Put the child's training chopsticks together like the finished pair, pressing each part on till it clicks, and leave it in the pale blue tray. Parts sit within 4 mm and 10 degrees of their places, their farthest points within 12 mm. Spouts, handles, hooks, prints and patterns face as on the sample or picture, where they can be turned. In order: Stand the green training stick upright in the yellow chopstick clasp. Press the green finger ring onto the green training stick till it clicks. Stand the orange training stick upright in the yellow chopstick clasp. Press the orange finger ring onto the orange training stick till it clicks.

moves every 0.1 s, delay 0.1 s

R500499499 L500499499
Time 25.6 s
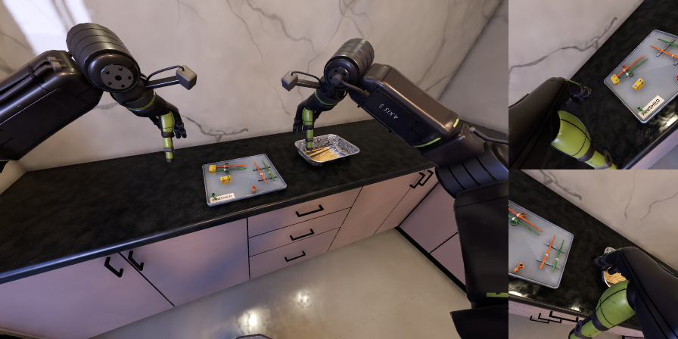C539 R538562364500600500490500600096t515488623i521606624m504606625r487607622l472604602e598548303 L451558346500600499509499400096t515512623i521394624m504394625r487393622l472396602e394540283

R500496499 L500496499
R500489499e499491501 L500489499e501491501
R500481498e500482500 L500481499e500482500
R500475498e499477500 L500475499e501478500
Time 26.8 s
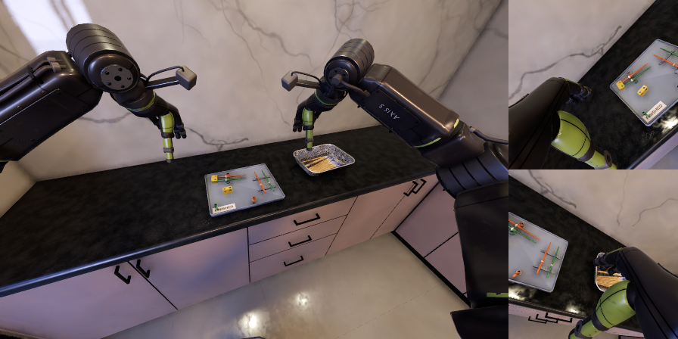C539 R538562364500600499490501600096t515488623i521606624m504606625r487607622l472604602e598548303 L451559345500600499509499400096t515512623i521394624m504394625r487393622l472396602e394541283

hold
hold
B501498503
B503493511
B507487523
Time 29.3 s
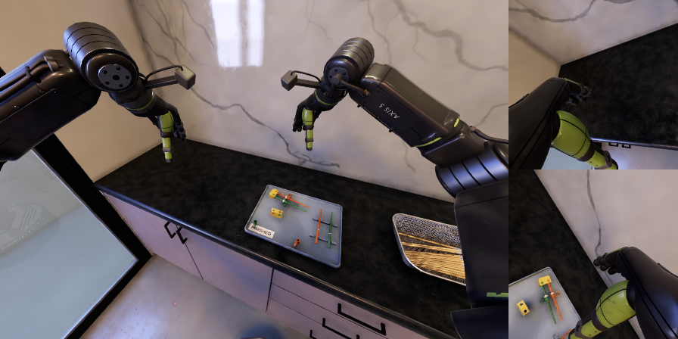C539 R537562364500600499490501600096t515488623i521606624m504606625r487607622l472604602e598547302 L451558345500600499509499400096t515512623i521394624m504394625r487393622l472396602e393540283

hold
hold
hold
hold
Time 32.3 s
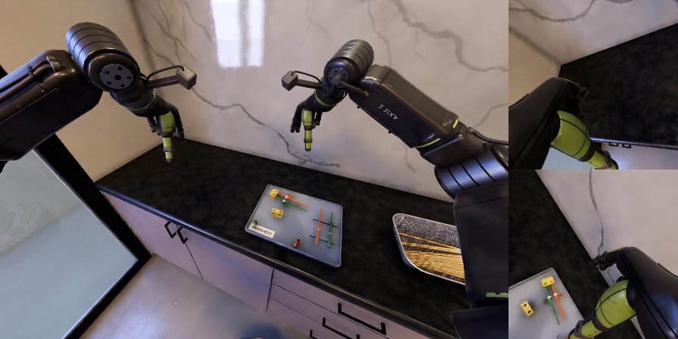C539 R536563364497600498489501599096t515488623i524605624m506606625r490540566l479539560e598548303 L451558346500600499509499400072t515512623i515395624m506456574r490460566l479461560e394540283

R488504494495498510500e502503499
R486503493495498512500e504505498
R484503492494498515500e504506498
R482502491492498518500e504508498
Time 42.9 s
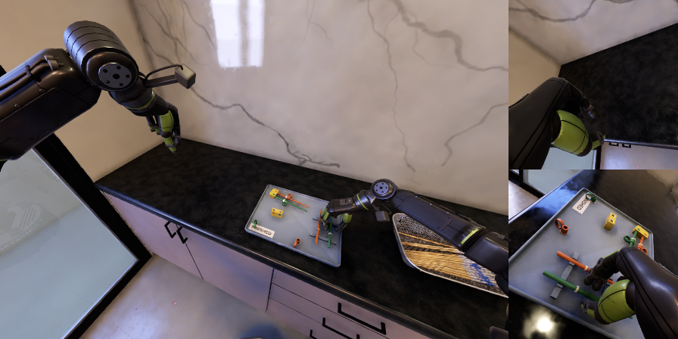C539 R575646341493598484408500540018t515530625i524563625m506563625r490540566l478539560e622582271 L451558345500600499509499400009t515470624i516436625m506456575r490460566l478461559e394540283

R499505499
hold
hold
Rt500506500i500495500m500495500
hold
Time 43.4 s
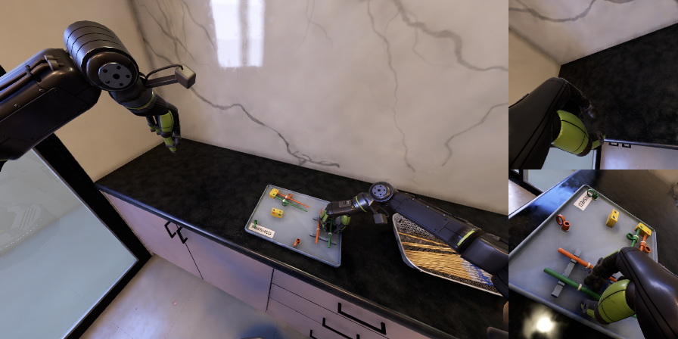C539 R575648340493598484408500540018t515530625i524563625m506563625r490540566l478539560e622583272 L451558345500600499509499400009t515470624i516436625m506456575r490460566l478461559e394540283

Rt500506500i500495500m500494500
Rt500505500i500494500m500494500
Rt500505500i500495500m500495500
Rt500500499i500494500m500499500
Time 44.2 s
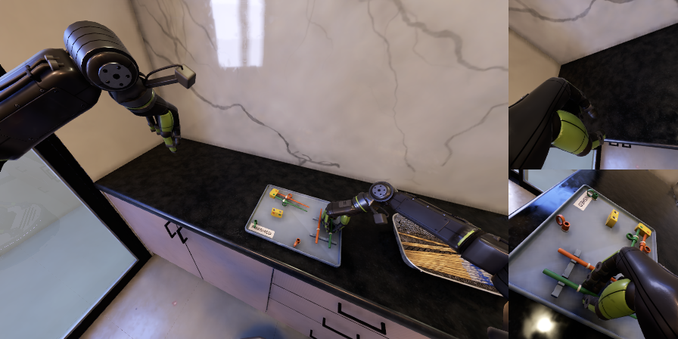C539 R575648340493598484408500540004t515537624i524556626m506555625r490540565l479539559e622583272 L451558345500600499509499400009t515470624i516436625m506456575r490460566l478461559e394540283

R499486499i499494498r500500497l501500497
R499483499t501511497m499494498r500500497
R499485499r500500497l500500498
R500491499r500500497l500500498
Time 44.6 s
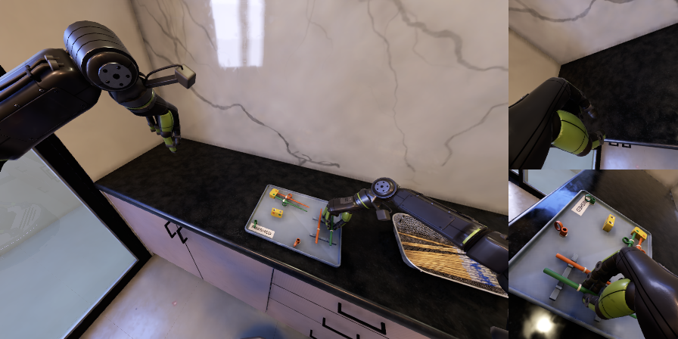C539 R575643341493598484408500540003t515538624i524556626m506556626r490540561l479539555e623581271 L451558345500600499509499400009t515470624i516436625m506456575r490460566l478461559e394540283

R500496499
Rr500501497l500501498
hold
R498498500
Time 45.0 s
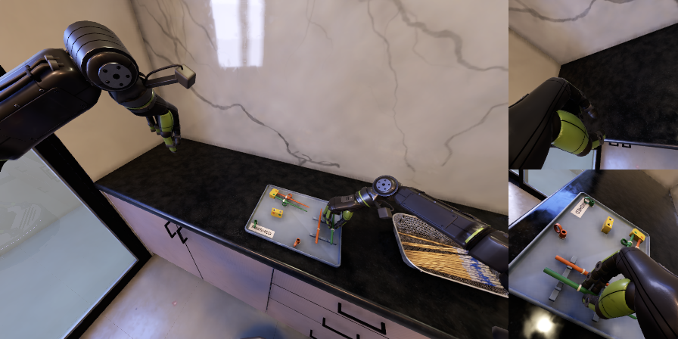C539 R575641340493598484408500540003t515537624i524556625m506555626r490540558l479540553e623581271 L451558345500600499509499400009t515470624i516436625m506456575r490460566l478461559e394540283

R491492502502500499500r500501499l500501499
R483486504505501498500
R478481505510501496500
R475478505513500494500r499501499l500501499
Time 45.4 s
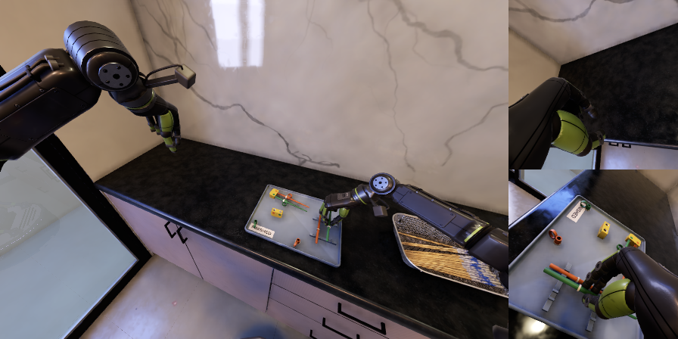C539 R570638342495599489409500541003t515537624i524556625m506555626r490541557l478541552e623580271 L451558345500600499509499400009t515470624i516436625m506456575r490460566l478461559e394540283

R473476505515500493500
R472476506517501493500
R471477506517501493500
R471477506517500493500
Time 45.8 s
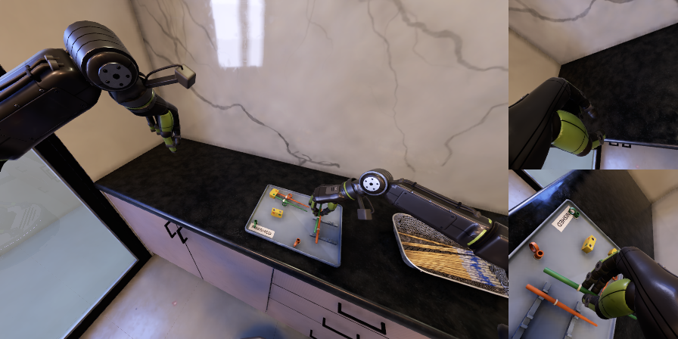C539 R559628346506599513409500541003t515537624i524556625m506555626r490542556l478542551e624578272 L451558345500600499509499400009t515470624i516436625m506456575r490460566l478461559e394540283

R472480506517500493500
R472481506517500493500
R473483506517500493500
R474485506518500493500
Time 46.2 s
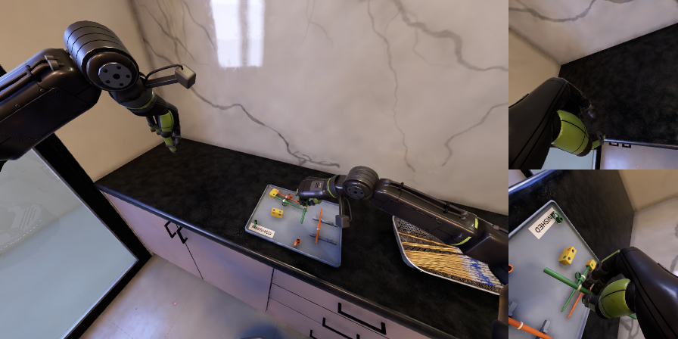C539 R547619350516591537409499541003t515537624i524556625m506555626r490542556l478542551e621579276 L451558345500600499509499400009t515470624i516436625m506456575r490460566l478461559e394540283

R476488505517501493500
R478492504517501492500
R480495504517500492500
R482497504518500493500
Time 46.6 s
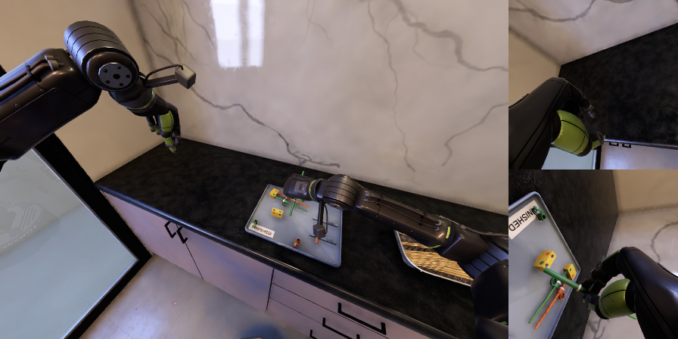C539 R538614354526577559409499542003t515537624i524556625m506555626r490542556l478542551e615584282 L451558345500600499509499400009t515470624i516436625m506456575r490460566l478461559e394540283

R484501503518500493500
R486503502518500492500
R488505501517501492500
R490508500517501492500
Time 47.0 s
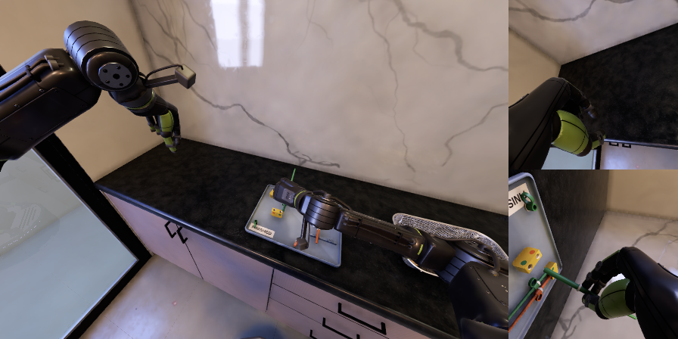C539 R531615356533556576409498541003t515537624i524556625m506555626r490542556l478542551e609592284 L451558345500600499509499400009t515470624i516436625m506456575r490460566l478461559e394540283

R493510500517500493500
R495511500518500493500
R496511500517501493500
R497511499515501493500
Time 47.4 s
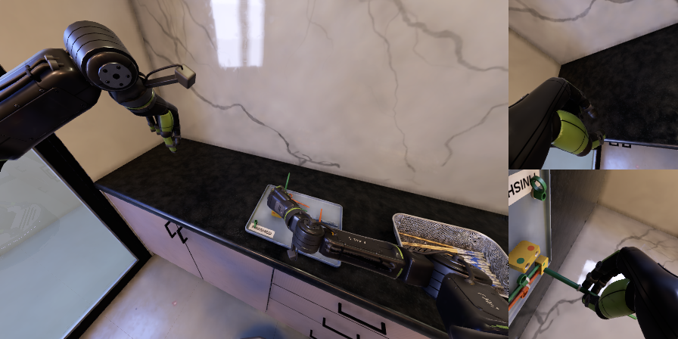C539 R528619357539531587409497542003t515537624i524556625m506555626r490542556l478542551e604602281 L451558345500600499509499400009t515470624i516436625m506456575r490460566l478461559e394540283

R499512499511500495500
R499512499506500497500e497505496
R500507499503500498500
hold
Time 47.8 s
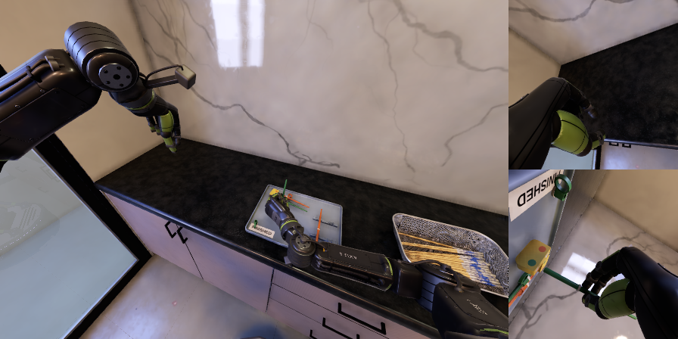C539 R528624357541516590409497542003t515537624i524556625m506555626r490542556l478542551e601608278 L451558345500600499509499400009t515470624i516436625m506456575r490460566l478461559e394541283

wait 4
R501499499
hold
R501499499
hold
hold
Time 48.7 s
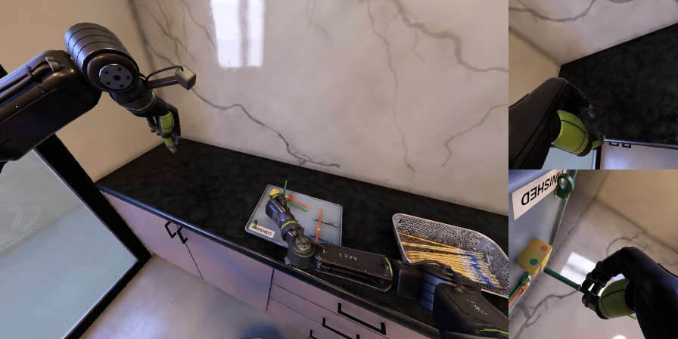C539 R528624357541515590409497542003t515537624i524556625m506555626r490542556l478542551e602607278 L451558345500600499509499400009t515470624i516436625m506456575r490460566l478461559e394541283

hold
R501502499
R501505499499500501500
R501506498
R500505498
R500506499
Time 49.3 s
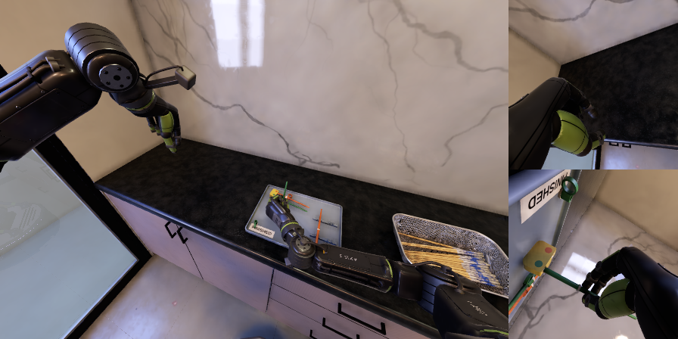C539 R528626357541517590409497542003t515537624i524556625m506555626r490542556l478542551e602608277 L451558345500600499509499400009t515470624i516436625m506456575r490460566l478461559e394541283

R501506499501500501500
R501506498
R501507498500500501500
hold
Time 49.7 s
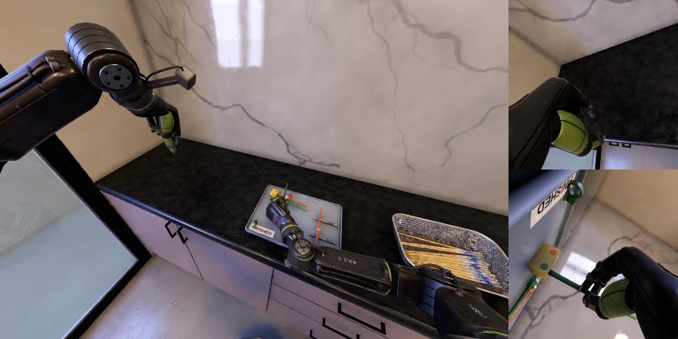C539 R529628357541516590409495542003t514537624i524555625m506555626r490542556l478542551e602609277 L451558345500600499509499400009t515470624i516436625m506456575r490460566l478461559e394541284

hold
hold
R500501499t503508497i499495498m500496497r500501500 L507507500500502500500
R500499499t501503499i500498499m500498499 L514516501500505499500
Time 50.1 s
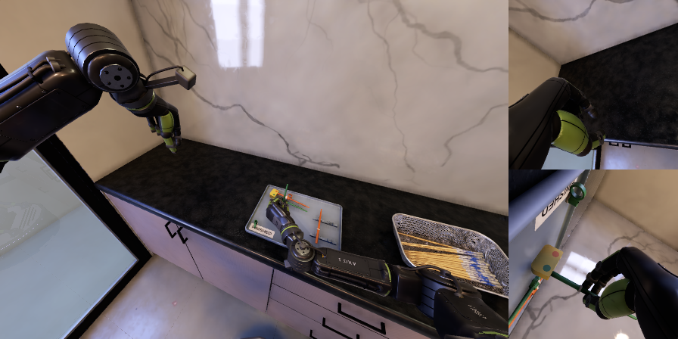C539 R529629357540516590409495542003t514537624i524555625m506555626r490542556l478542551e601609276 L451558346500600499509499400009t515470624i516436625m506456575r490460566l478461559e394541284

Rt500499500i500501500m500501500r500499500 L519524502500510497500
Rt500497500i500504500m500504500r500499500 L523527502500514496500
R499499497t500495500i500505500m500505500 L525531500500516495500
R499498495t501493500i500507500m500508500r500500503l500498504 L527534499500518495500
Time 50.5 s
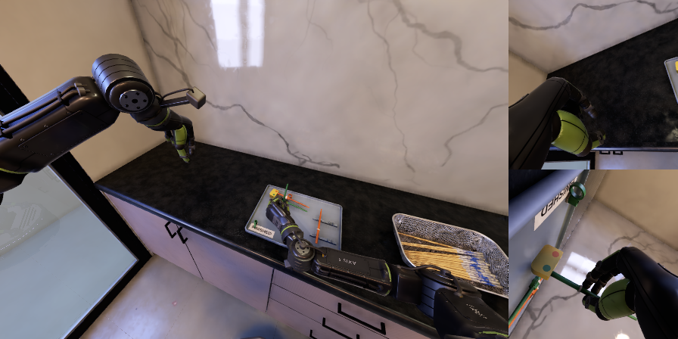C539 R529629357540516590409495542007t514535624i524557625m506557626r490542556l478542551e601609276 L459568346504600498495498400009t515470624i516436625m506456575r490460566l478461559e394547285

R497497492t501496500m500505500r500499503l500499503 L529537500499519495500
R496497489499500500500r500499507l501498506 L530539500499518495500
R496497488496499502500l501500503 L531542501498518495500e507524506
R499495490493499504500l500500503 L530542501498518495500
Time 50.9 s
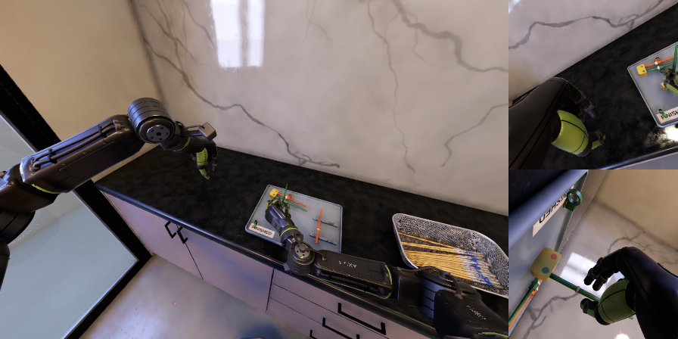C539 R527628354540517590409495542019t515530624i524564625m506564625r490540560l478540555e601610275 L472585347510599495468498405009t515470624i516436625m506456575r490460566l478461559e396558288

R502494491489500505500i499499500r500500502l500500502 L529543501498518495500
R503493492486500506500r500500502 L529544501498518495500
R504493492484500507500r500500502e509483506 L527546502498518496500
R505493491483499507500l501500501 L525546502497518496500
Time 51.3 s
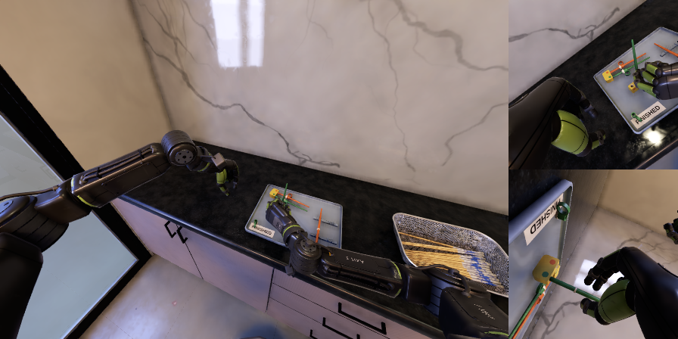C539 R528626350538534586409495542018t515530624i523563625m506564625r490540565l478540558e604607276 L485603347515598487443498418009t515470624i516436625m506456575r490460566l478461559e402569291

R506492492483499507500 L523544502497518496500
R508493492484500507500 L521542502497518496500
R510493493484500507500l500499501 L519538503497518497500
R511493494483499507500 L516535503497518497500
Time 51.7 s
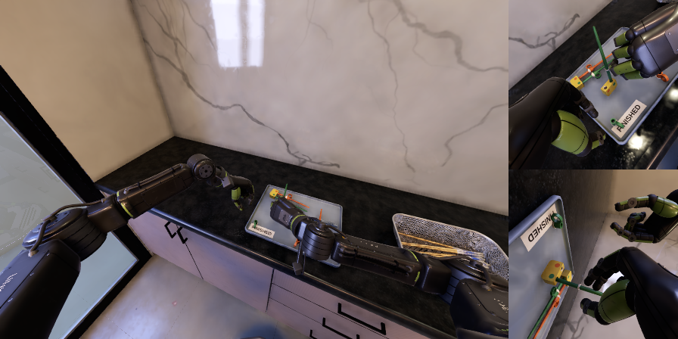C539 R530625346532558575409496542018t515530624i523563625m506564625r490540566l479540559e609599278 L496624348517596478423499437009t515470624i516436625m506456575r490460566l478461559e412581294

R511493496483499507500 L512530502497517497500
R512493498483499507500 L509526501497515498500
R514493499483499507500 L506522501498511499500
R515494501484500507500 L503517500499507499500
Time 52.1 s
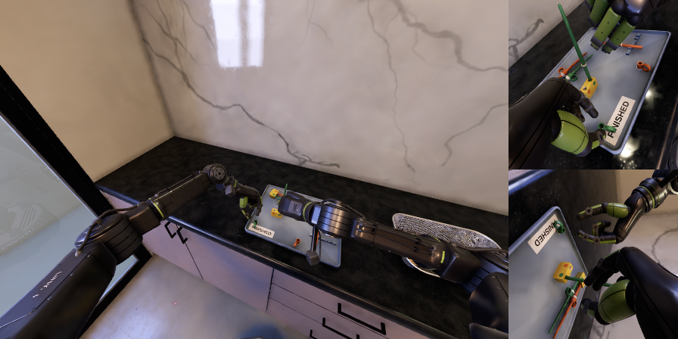C539 R535624344524578558409497541018t515530624i523563625m506564625r490540566l478539560e615589278 L502638349514594468409499458009t515470624i516436625m506456575r490460566l478461559e427588297

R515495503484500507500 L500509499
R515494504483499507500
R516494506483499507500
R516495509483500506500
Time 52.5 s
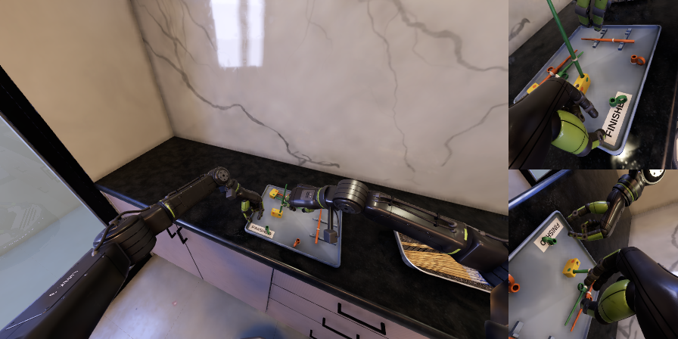C539 R542622345515592537409498541018t515530624i523563625m506564625r490540566l478539560e619581277 L502643349513593467407500464009t515470624i516436625m506456575r490460566l478461559e431590297

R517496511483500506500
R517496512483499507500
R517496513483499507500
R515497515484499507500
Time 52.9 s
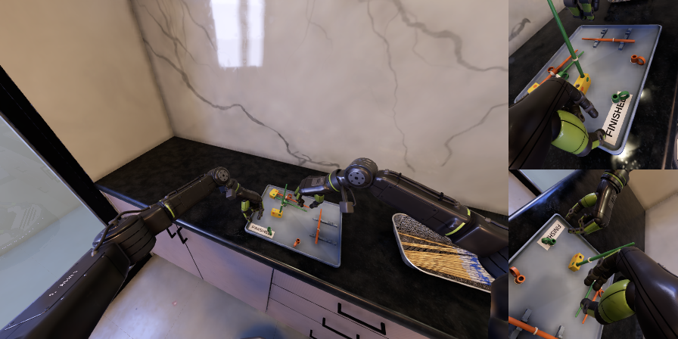C539 R550621349505599512409500541018t515530624i523563625m506564625r490540566l478539560e619579279 L502643349513593467407500464009t515470624i516436625m506456575r490460566l478461559e431590297

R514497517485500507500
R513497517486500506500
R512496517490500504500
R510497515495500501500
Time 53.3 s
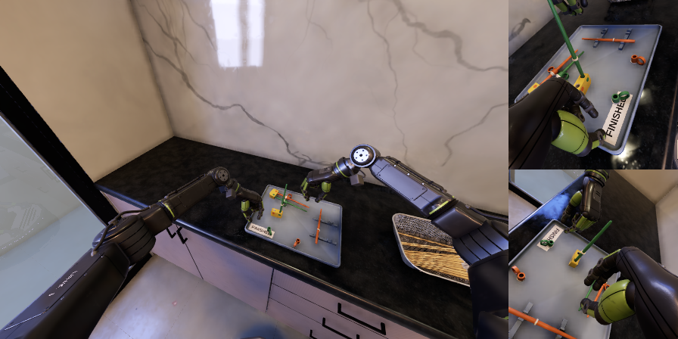C539 R556620356495599489408500540018t515530624i523563625m506564625r490540566l478539560e613579286 L502643349513594467407500464009t515470624i516436625m506456575r490460566l478461559e431590297

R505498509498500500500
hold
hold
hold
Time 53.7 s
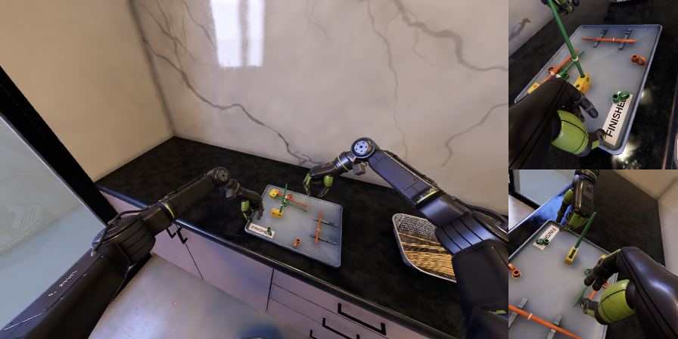C539 R559620360493598483408500540018t515530624i523563625m506564625r490540566l478539560e609579290 L502643349513593467407500464009t515470624i516436625m506456575r490460566l478461559e431590297

R500499499
L500498499t500502500i499498500
L501492498
L503486497500502500500
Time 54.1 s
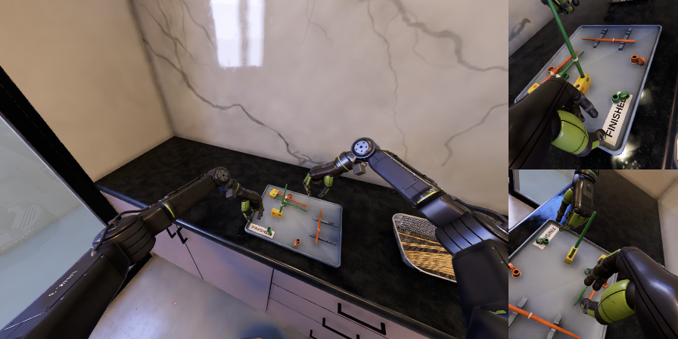C539 R559620360493598483408500540018t515530624i523563625m506564625r490540566l478539560e609579290 L503642349513593467407500464010t515471624i515435625m506456575r490460566l478461559e431590297

L507484494500506500500i500499500
L514485491500510500500
L520490488501513500500
L523497486501515500500
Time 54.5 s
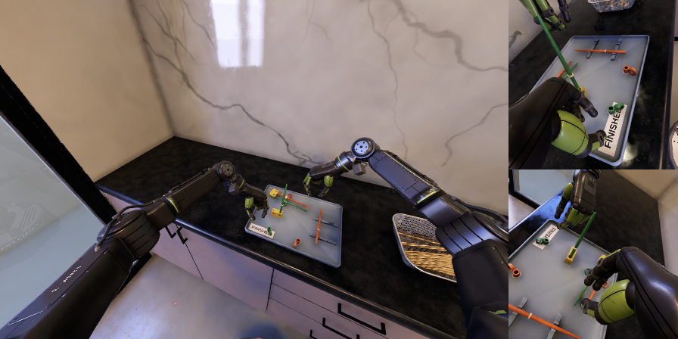C539 R559620360493598484408500540018t515530624i523563625m506564625r490540566l478539560e609579290 L507636347509594466403500474012t515472624i515434625m506456575r490460566l478461559e434587299

L519506487500514500500
L514511490500512500500e527495503
L507514493500508499500e520495503
L502512497500504499500e515496501
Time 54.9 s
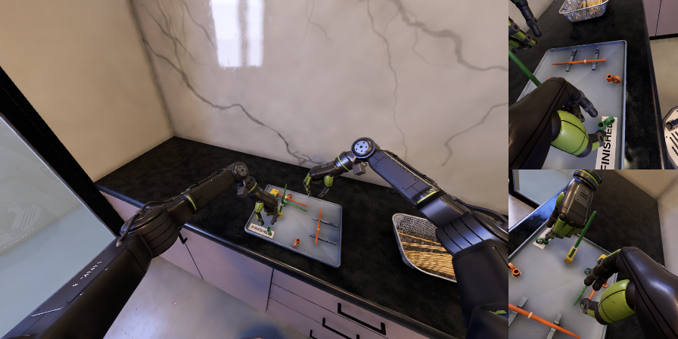C539 R559620360493598484408500540018t515530624i523563625m506564625r490540566l478539560e609579290 L515640342502594465400500494012t515472624i515434625m506456575r490460566l478461559e445586300

L500507498e510498501
hold
hold
hold
hold
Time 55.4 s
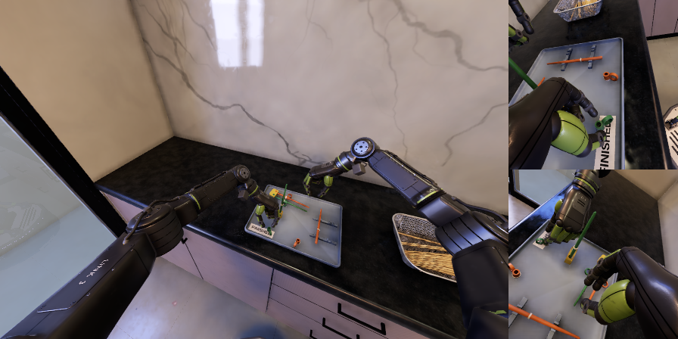C539 R559620360493598484408500540018t515530624i523563625m506564625r490540566l478539560e609579290 L515643342502594465400501496012t515472624i515434625m506456575r490460566l478461559e448585300

hold
R498499498
hold
hold
R499498499
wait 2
L501505498
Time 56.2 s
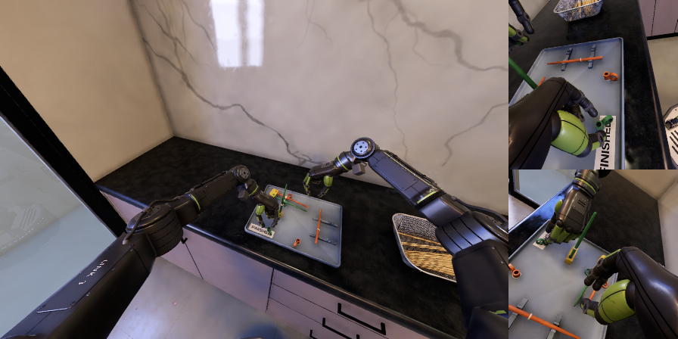C539 R558620360493598484408500540018t515530624i523563625m506564625r490540566l478539560e609579290 L515643342502594465400501496012t515472624i515434625m506456575r490460566l478461559e448585300

L502511498501501501500e514499501
L502512498e514499500
L500509499
L499505498
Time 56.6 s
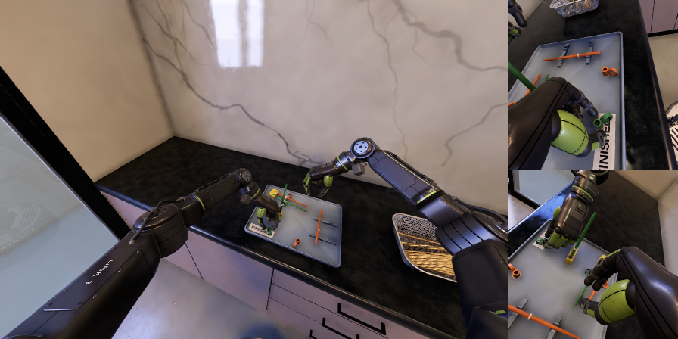C539 R558620360493598484408500540018t515530624i523563625m506564625r490540566l478539560e609579290 L516647342501594465400500497012t515472624i515434625m506456575r490460566l478461559e451585300

hold
hold
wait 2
Lt500496500i500504500
hold
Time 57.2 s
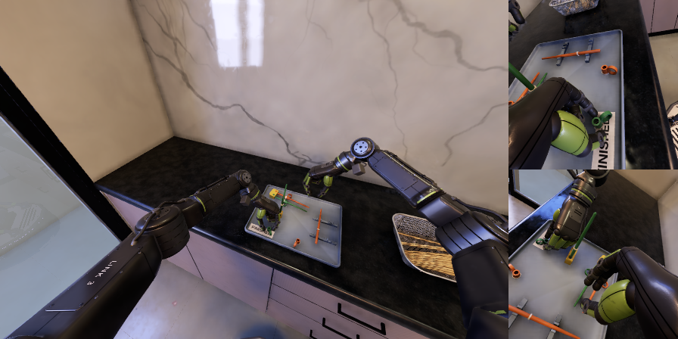C539 R558620360493598484408500540018t515530624i523563625m506564625r490540566l478539560e609579290 L516649342501594466400500497012t515472624i515434625m506456575r490460566l478461559e452586300

Li500504500
Lt500497500i500504500
Li500504500
Lt500497500i500504500
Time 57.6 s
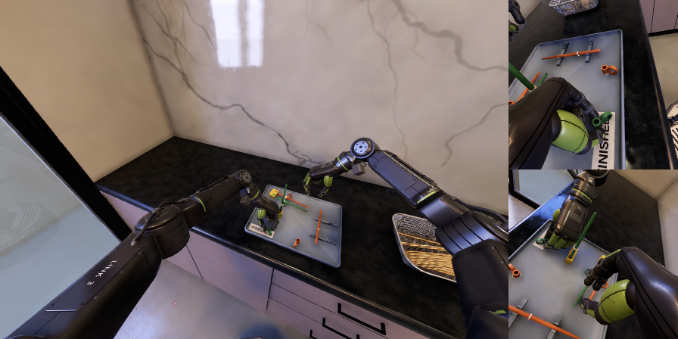C539 R558620360493598484408500540018t515530624i523563625m506564625r490540566l478539560e609579290 L516648342501594466400500497005t515468624i515440625m506456575r490460566l478461559e452586300

Lt500497500i500505500
Lt500499500i500502499
Lt501494498i501507497m500500498r500500498l501500499
Lt501489496i502511495m500500497r500500497l501500497
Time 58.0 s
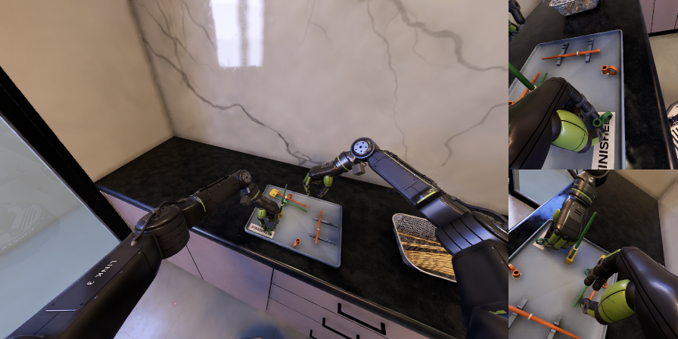C539 R558620360493598484408500540018t515530624i523563625m506564625r490540566l478539560e609579290 L516648342501594466400500497003t515467624i516442625m506456575r490460566l478461559e452586300

L499495498t501488496
L499489498t501488496m500500497r500500497l501500497
L499485498m500500497r500500497
L499484498m500500497r500500497l500500498
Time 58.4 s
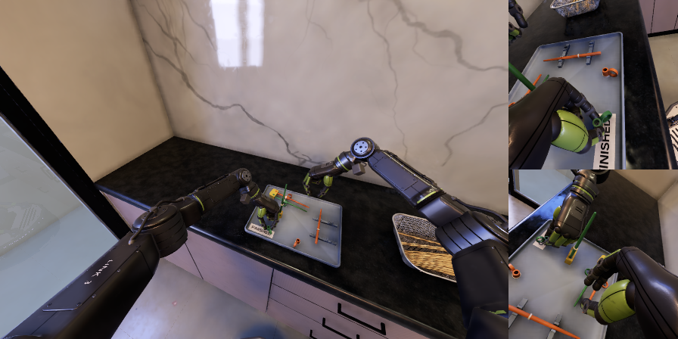C539 R558620360493598484408500540018t515530624i523563625m506564625r490540566l478539560e609579290 L516646342501594466400500497002t515466624i516443625m506456571r490460562l479461556e451585300

L499487499t501489497m500500497r500500497l500500498
hold
L499497498m500500497r500499497l500499498
hold
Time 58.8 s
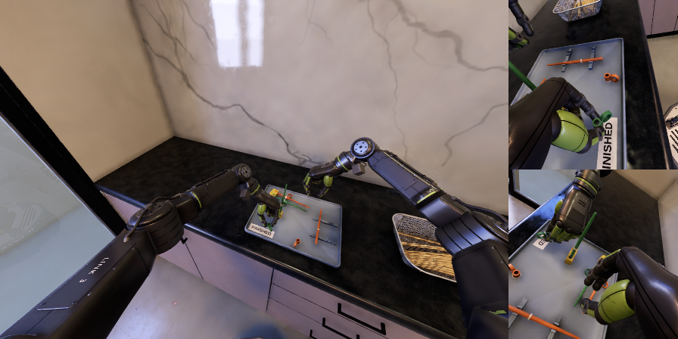C539 R558620360493598484408500540018t515530624i523563625m506564625r490540566l478539560e609579290 L516642342501594466400500496002t515466624i516443625m506456568r491460559l479461554e449583301

L499499498m500500497l500499498
L499494497500499500500m500500497r499499499
L499485496500498500500
L498474497500495500500
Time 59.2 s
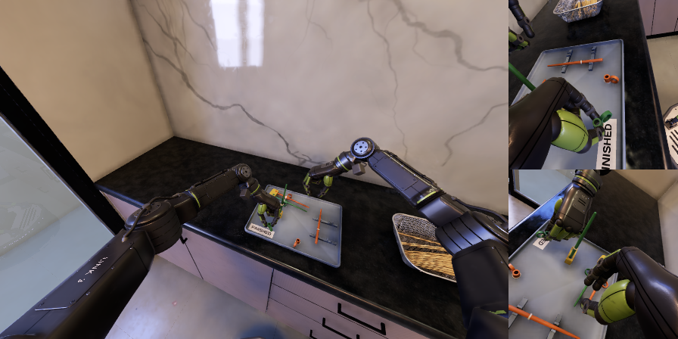C539 R558620360493598484408500540018t515530624i523563625m506564625r490540566l478539560e609579290 L516640341501594465400500496002t515466624i516443625m507456564r490459557l479459552e448583301

L497464497501490500500m500499499r500499499l500499499e473484504
L498457497501487501500e472478504
L499452498500486501500e476475502
L502451500501485501500e483473503
